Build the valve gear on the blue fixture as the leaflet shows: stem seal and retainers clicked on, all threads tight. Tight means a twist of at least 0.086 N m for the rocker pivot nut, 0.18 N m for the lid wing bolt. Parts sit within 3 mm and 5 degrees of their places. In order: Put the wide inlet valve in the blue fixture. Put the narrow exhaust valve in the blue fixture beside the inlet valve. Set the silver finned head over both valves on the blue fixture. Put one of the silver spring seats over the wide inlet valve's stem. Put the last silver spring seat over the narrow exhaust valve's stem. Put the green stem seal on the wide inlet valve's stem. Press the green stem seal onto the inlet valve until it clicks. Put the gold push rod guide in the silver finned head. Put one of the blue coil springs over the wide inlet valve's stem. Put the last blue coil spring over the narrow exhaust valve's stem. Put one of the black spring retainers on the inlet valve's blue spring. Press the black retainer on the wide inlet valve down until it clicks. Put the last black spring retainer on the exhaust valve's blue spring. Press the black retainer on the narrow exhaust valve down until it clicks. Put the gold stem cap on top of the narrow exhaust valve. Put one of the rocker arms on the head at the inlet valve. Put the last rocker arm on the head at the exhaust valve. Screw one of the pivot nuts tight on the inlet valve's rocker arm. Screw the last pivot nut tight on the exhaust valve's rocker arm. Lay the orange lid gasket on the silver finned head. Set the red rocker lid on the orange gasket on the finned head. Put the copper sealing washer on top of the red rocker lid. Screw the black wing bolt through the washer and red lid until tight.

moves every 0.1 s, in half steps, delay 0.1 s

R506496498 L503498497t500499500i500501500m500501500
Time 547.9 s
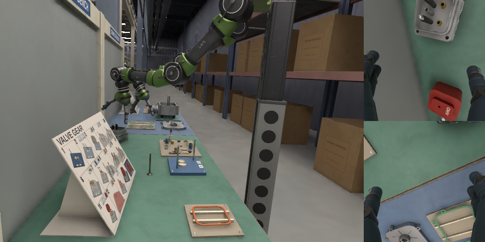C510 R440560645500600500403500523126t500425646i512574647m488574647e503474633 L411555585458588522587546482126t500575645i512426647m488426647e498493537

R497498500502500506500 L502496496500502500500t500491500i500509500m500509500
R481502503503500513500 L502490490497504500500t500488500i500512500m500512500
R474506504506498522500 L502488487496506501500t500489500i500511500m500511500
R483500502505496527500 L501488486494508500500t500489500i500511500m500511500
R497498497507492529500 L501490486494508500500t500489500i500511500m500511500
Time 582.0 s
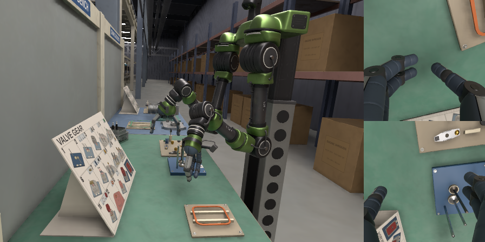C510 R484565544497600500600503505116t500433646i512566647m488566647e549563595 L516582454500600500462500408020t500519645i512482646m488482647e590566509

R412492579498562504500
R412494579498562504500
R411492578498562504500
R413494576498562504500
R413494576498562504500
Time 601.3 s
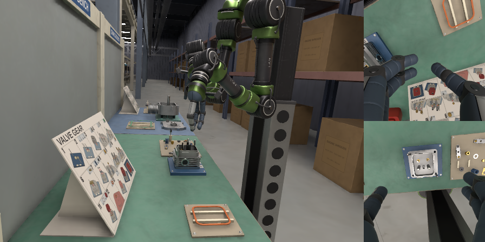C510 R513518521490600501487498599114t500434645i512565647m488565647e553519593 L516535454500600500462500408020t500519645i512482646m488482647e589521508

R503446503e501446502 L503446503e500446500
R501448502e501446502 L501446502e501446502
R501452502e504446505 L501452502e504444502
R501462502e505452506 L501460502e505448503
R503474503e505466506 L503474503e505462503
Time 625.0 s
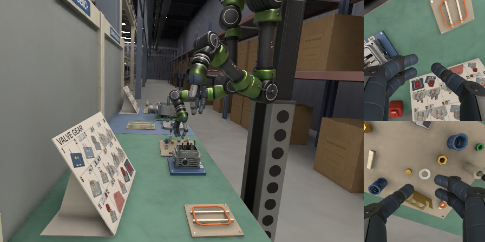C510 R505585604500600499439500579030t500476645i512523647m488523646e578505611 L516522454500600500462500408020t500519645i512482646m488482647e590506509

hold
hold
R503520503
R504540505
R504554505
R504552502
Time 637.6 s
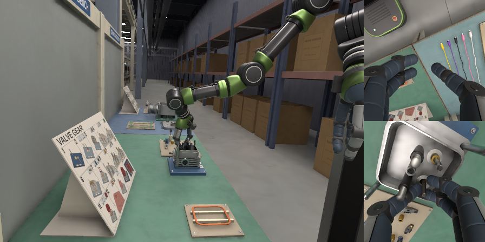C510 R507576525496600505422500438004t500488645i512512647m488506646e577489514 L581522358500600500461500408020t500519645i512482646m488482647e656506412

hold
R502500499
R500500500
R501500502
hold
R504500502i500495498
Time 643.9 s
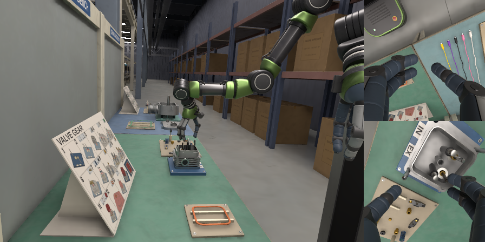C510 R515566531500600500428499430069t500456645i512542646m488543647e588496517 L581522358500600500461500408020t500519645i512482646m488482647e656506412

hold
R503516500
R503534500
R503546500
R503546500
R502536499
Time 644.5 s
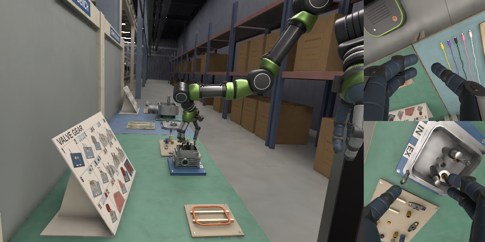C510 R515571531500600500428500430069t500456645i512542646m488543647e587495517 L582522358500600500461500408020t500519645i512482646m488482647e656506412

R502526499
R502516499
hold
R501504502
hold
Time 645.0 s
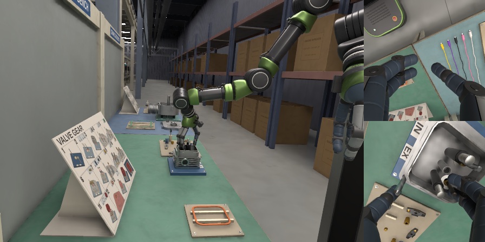C510 R515576531500600500428500430069t500456645i512542646m488543647e585494517 L581522358500600500461500408020t500519645i512482646m488482647e656506412

R500502503
R498502501
hold
R498500501
hold
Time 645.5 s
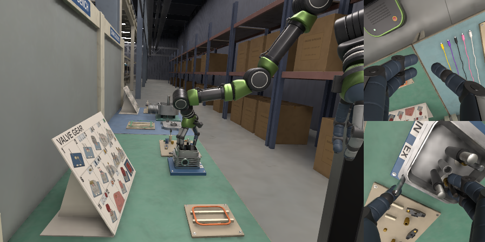C510 R515577532500600500428500430069t500456645i512542646m488543647e585494517 L581522358500600500461500408020t500519645i512482646m488482647e656506412

hold
R501496502
R500492500
R500474500
R502456499
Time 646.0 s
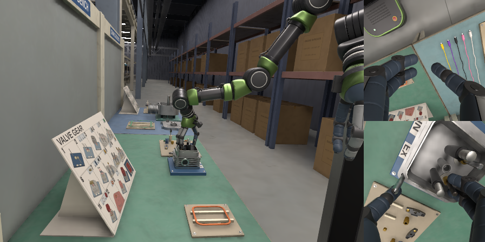C510 R514577532500600500428500430069t500456645i512542646m488543647e584494517 L581522358500600500461500408020t500519645i512482646m488482647e656506412

R503444500
R504444499
R503460500
hold
R501492502
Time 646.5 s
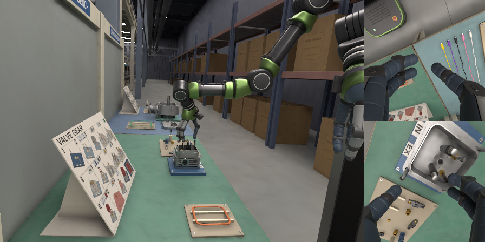C510 R515567532499600500428499430069t500456645i512542646m488543647e587495517 L582522358500600500461500408020t500519645i512482646m488482647e656506412

hold
hold
hold
R504484499502500511500
R504472499504500523500
R506472500
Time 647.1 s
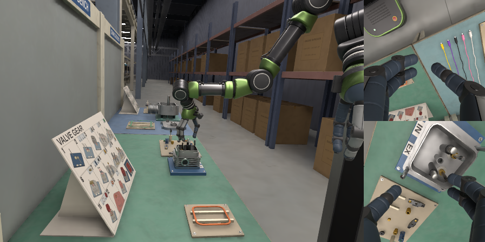C510 R514566532499600500428499430069t500456645i512542646m488543647e588496517 L581522358500600500461500408020t500519645i512482646m488482647e656506412

R506482500502500514500
hold
hold
hold
hold
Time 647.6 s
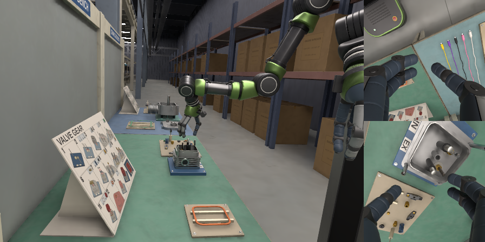C510 R515563532489599501429493430069t500456645i512542646m488543647e595499517 L582522358500600500461500408020t500519645i512482646m488482647e656506412

hold
hold
B503495500
B509487500
B516476500
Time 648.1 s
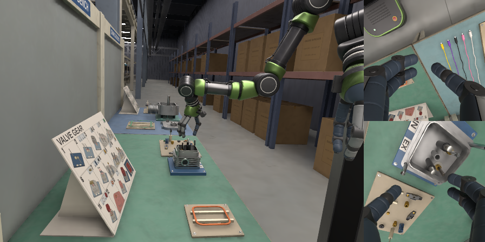C510 R515563532489599501429493430069t500456645i512542646m488543647e594499517 L581522358500600500461500408020t500519645i512482646m488482647e655506412

B522467500
B528458500
B532451500
B536446500
B538443500
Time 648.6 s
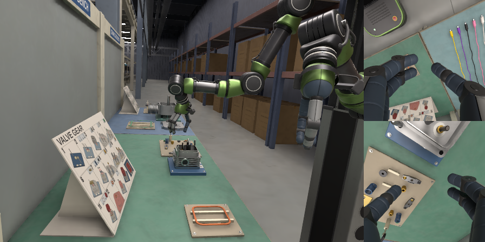C510 R500563548489599501429493430069t500456645i512542646m488543647e580499533 L567522374500600500461500408020t500519645i512482646m488482647e641506428

B539442501
B539442501
B538444500
B535447500
B531452500
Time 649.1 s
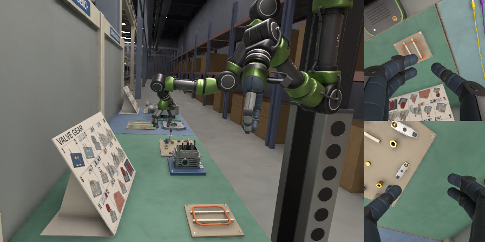C510 R477563574489599501429493430069t500456645i512542646m488543647e557499559 L544522401500600500462500408020t500519645i512482646m488482647e618506455

B526459500
B521468500
B515478500
B509488500
hold
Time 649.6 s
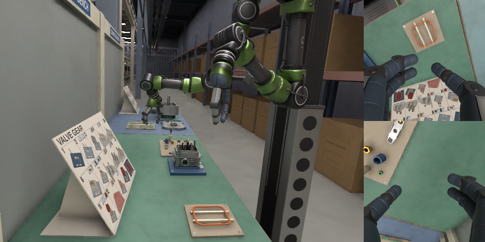C510 R462563593489599501429493430069t500456645i512542646m488543647e543499577 L529522419500600499462499408020t500519645i512482646m488482647e604505472

hold
hold
hold
hold
hold
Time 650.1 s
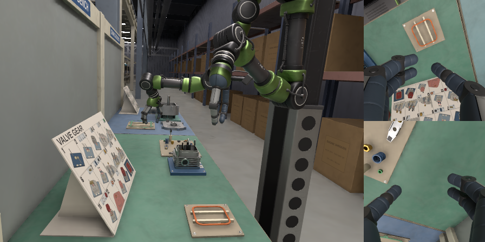C510 R462563592489599501429493430069t500456645i512542646m488543647e541499578 L529522418500600500462500408020t500519645i512482646m488482647e603506473

R508500509499512508500t500509500i500491500m500492500
R516500515499526517500t500512500i500488500m500488500
R528508526495546525500t500512500i500488500m500488500
R536518535494562527500t500512500i500488500m500488500
R538528544489572523500t500512500i500488500m500488500
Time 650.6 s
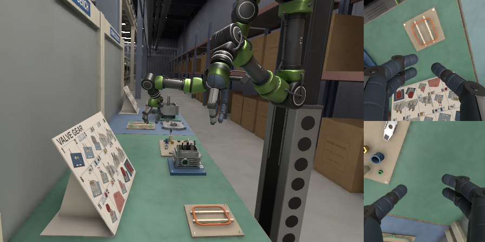C510 R463563595482598502422487439049t500467645i512532646m488533647e545500579 L528522419500600500462500408020t500519645i512482646m488482647e602506473

R538534546486578517500t500512500i500488500m500488500
R536538548484580512500t500502500i500498500m500498500
R536540548481580506500t500505499i500496499m500495499
R539540548482580500500t500501500i500499500m500499500
R539540548480580496500t500504499i500496499m500496499
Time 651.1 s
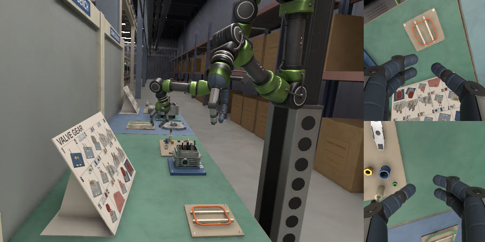C510 R470570604472596506404473489026t500478645i512521646m488522647e553503582 L528522419500600500462500408020t500519645i512482646m488482647e602506473

R538542546481580490500t500502500i500498500m500497500
R535544546480578486500i500499500m500498500
R533544543482574479500t500504499i500497499m500497499
R527540540483566475500t500500501i500500501m500499500
R521536530483552472500t500503499i500498499m500498499
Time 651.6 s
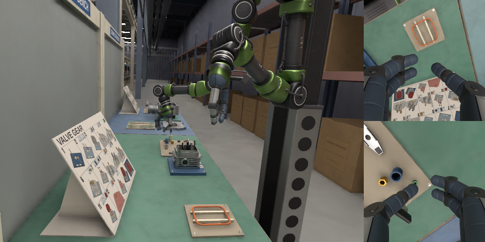C510 R477579614483598506413482546018t500482645i512518646m488518646e550501588 L528522419500600500462500408020t500519645i512482646m488482647e602506473

R514528522486536475500t500499500i500501500m500500501
R509516511490520482500t500499501i500500501
Rt500498501i500500501
hold
R503498500
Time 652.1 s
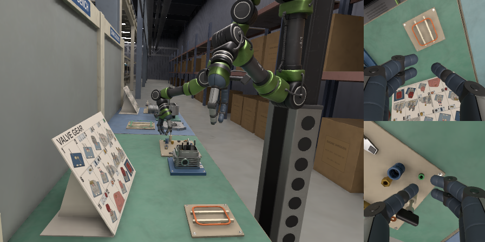C510 R480585618499600499426500568018t500482645i512518647m488517647e540496596 L528522419500600500462500408020t500519645i512482646m488482647e602506473

hold
hold
R507518499502498499500
R514536498
R514548498
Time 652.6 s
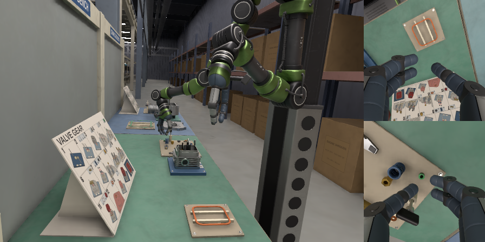C510 R480586618500600500426500568018t500482645i512517647m488517647e539496596 L528522419500600500462500408020t500519645i512482646m488482647e602506473

R510548499
R504538499
R504530499
R502516499
hold
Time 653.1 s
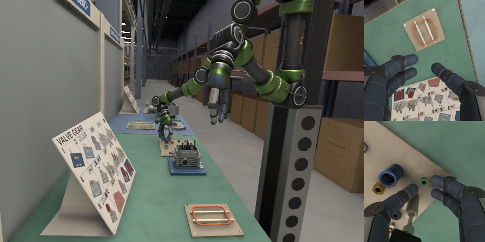C510 R482595618500600500426500567018t500482645i512517647m488517647e535493598 L528522419500600500462500408020t500519645i512482646m488482647e602506473

hold
hold
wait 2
Rt500505500i500495500m500495500
hold
Rt500505500i500495500m500495500
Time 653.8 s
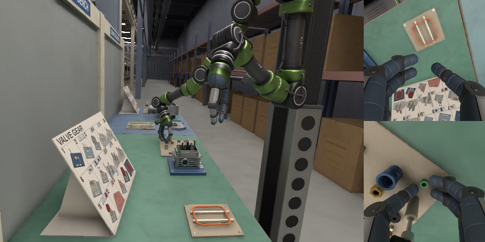C510 R482596618500600500426500567014t500484645i512515647m488515647e534492598 L528522419500600500462500408020t500519645i512482646m488482647e602506473

Rt500505500i500495500m500494500
Rt500505500i500495500m500495500
Rt500500499i500499500m500494500
Rt500502499i500498499m500499499
Rt500504498i500496498m500499499
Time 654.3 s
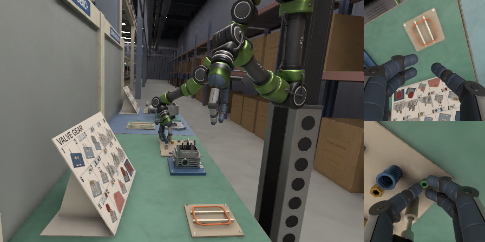C510 R482596618500600500426500567005t500488646i512512647m488507647e534492598 L528522419500600500462500408020t500519645i512482646m488482647e602506473

hold
hold
R503494500t500503499
R503488500
R502474499
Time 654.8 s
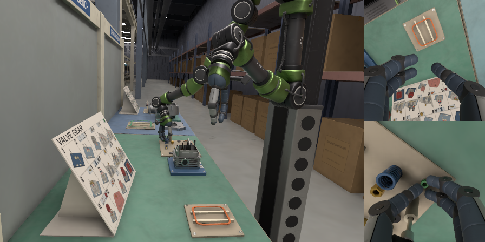C510 R482596618500600500426500567003t500489645i512512647m488507646e534492598 L528522419500600500462500408020t500519645i512482646m488482647e602506473

R502458499
R502456499
hold
R504486499
hold
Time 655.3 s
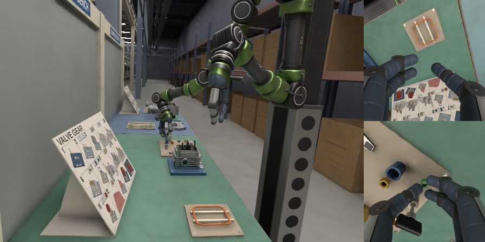C510 R482589618500600500426500567003t500489645i512512647m488507646e539495596 L528522419500600500462500408020t500519645i512482646m488482647e602506473

hold
hold
R505480485504502510500
R511460464507502518500
R525440428509504529500
R535430397509504535500
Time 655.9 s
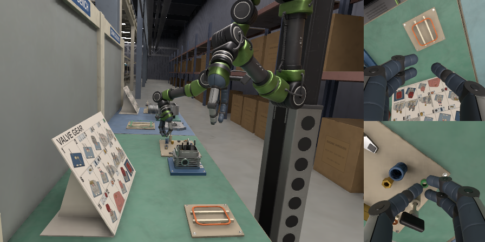C510 R482587616496600501426496568003t500489645i512512647m488507646e544498593 L528522419500600499462499408020t500519645i512482646m488482647e602506473

R543430372504506531500
R543434361498506523500
R542440357493506514500
R541446355490506506500
R540450354486506502500
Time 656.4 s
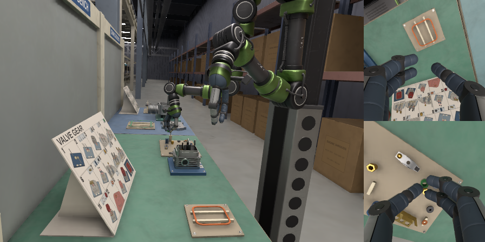C510 R489573592478597505431481570003t500489645i512512647m488507646e572506579 L529522419500600500462500408020t500519645i512482646m488482647e602506473

R541452353486506496500
R541456350486506491500
R543460348488506486500
R541466347490506482500
R541470347494506478500
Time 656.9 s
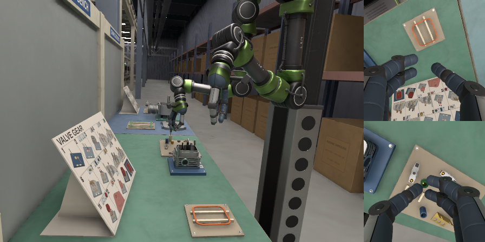C510 R497564562481598499434488574003t500489645i512512647m488507646e583506577 L528522419500600500462500408020t500519645i512482646m488482647e602506473

R540478345497506476500
R540486345503508476500
R540500348504508480500
R539516359504508486500
R533534392
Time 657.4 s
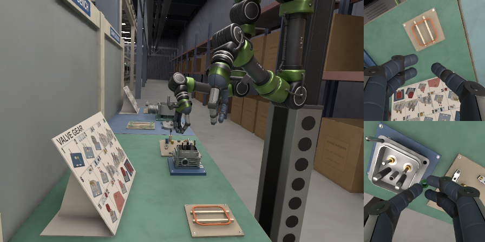C510 R506560531496600500437498577003t500489645i512512647m488507646e577506577 L528522419500600500462500408020t500519645i512482646m488482647e602506473

R523544426
R514536464
hold
hold
hold
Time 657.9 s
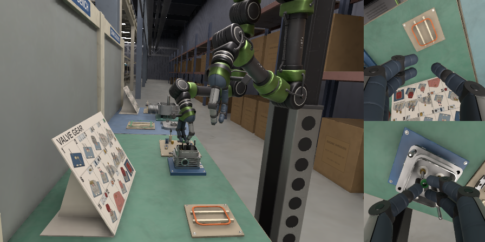C510 R510567516500600501439499579003t500489645i512512647m488507646e574506574 L528522419500600500462500408020t500519645i512482646m488482647e602506473

hold
R502510499
R503520497499502498500
R503528497
R502528499
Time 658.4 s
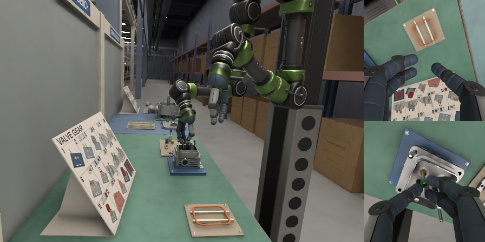C510 R510568516500600500439500579003t500489645i512512647m488507646e574506574 L528522419500600500462500408020t500519645i512482646m488482647e602506473

R501520502
R501510502
hold
hold
Rt500502500
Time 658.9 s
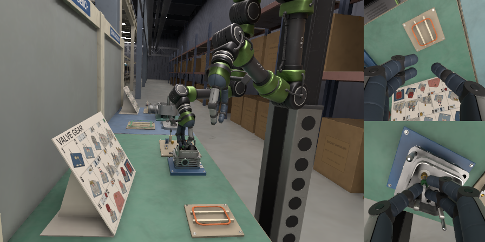C510 R510572516500600500439500579003t500489645i512512647m488507646e573506574 L528522419500600500462500408020t500519645i512482646m488482647e602506473

Rt500501500i500499500
Rt500499500i500501500m500501500
Rt500498500i500502500m500503500
Rt500497500i500503500m500504500
hold
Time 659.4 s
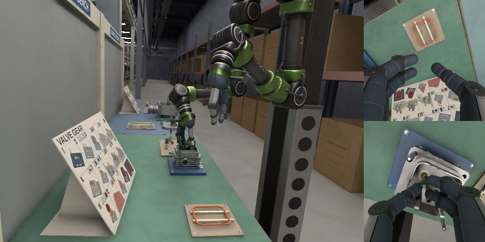C510 R510572516500600500439500579006t500487646i512513647m488508646e573506574 L528522419500600500462500408020t500519645i512482646m488482647e602506473

Ri500501499m500504500
hold
R503500500500496500500i500499500
R502500499500478500500m500502501
R500498494500458500500
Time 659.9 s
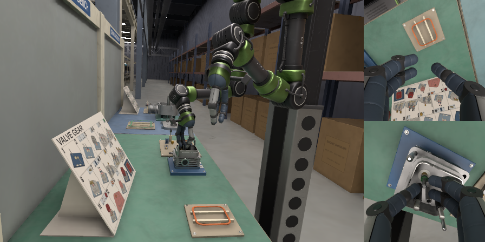C510 R511572516500600500438500579011t500485646i512514647m488513646e573506574 L528522419500600500462500408020t500519645i512482646m488482647e602506473

R499498493500446500500
R499498493500446500500
R500500497500460500500
hold
hold
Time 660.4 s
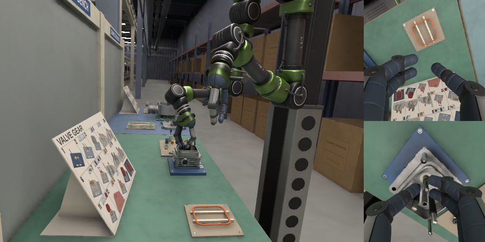C510 R510572514500600500416500555012t500485646i512514647m488514647e568506570 L528522419500600500462500408020t500519645i512482646m488482647e602506473

hold
R501498502
hold
hold
Rt500505500i500495500m500495500
Rt500506500i500494500m500494500
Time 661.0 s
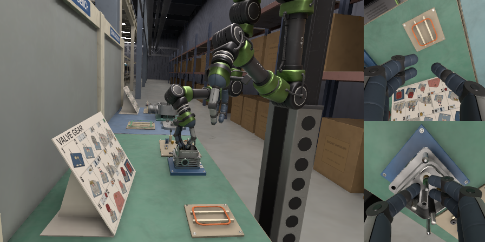C510 R510572514500600500415500553011t500485646i512514647m488514647e567505570 L528522419500600500462500408020t500519645i512482646m488482647e602506473

Rt500506500i500494500m500494500
Rt500506500i500494500m500494500
R503502500t500502499i500497499m500498499
R501512502t500504499i500496499m500497499
R501524502m500497499
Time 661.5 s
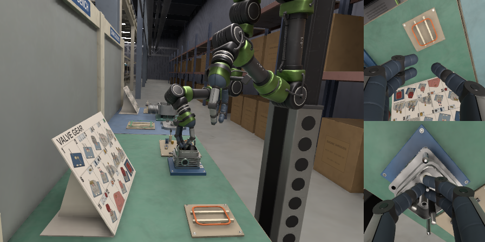C510 R510572514500600500416500553000t500493645i512506647m488506647e567505570 L528522419500600500462500408020t500519645i512482646m488482647e602506473

R501530502t500503499
R501530502i500498499
R501528502
R501530502
R501530502
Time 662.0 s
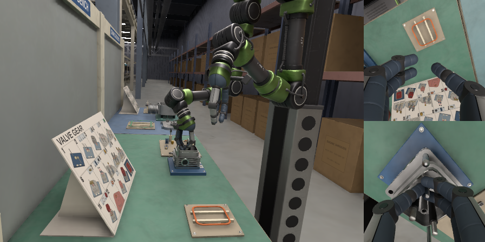C510 R510576514500600500415500553000t500493645i512503645m488503645e567505570 L529522419500600500462500408020t500519645i512482646m488482647e602505473

hold
Rt500504499
hold
R503518500
R503508500
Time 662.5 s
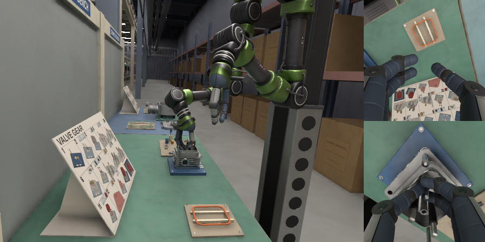C510 R510577514500600500416500553000t500492645i512503645m488502644e566505569 L529522419500600500462499408020t500519645i512482646m488482647e602505473

R501500502
R501492502
R501490502
hold
hold
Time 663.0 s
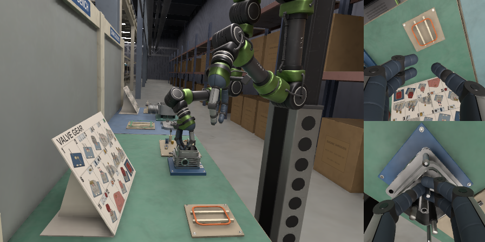C510 R510576514500600500415500553000t500494645i512504646m488504646e567506570 L528522419500600500462500408020t500519645i512482646m488482647e602506473

hold
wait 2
Rt500502499i500499500
Rt500498499i500503500m500503500
Rt500494500i500507501m500507501
Rt500493500i500508501m500508501
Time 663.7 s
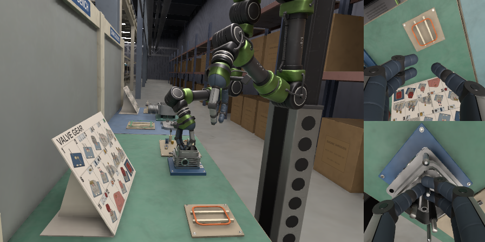C510 R510575514500600500416500554000t500493645i512505646m488505646e567505570 L528522419500600500462500408020t500519645i512482646m488482647e602506473

hold
Ri500503500m500503500
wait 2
R501504502
R501510502
R501512502
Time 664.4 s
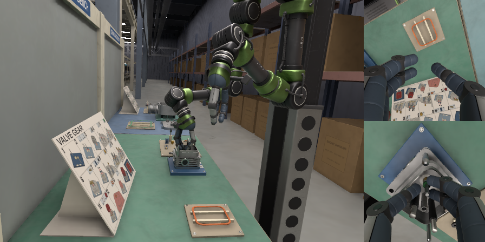C510 R510575514500600500416500553009t500486645i512512647m488512647e567505570 L528522419500600500462500408020t500519645i512482646m488482647e602506473

hold
hold
hold
Rt500503501i500497501m500496500
R502502499t500504501i500496501m500495500
Rt500504500i500495500m500495500
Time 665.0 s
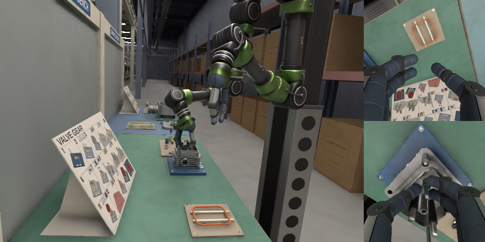C510 R510577515500600500415500553006t500488645i512511646m488512647e567505570 L528522419500600500462500408020t500519645i512482646m488482647e602506473

Rt500503500i500501500m500494500
Rt500503498i500497498m500497498
hold
Rt500505498i500495499m500496498
Rt500504499
hold
R501494502
R501488502
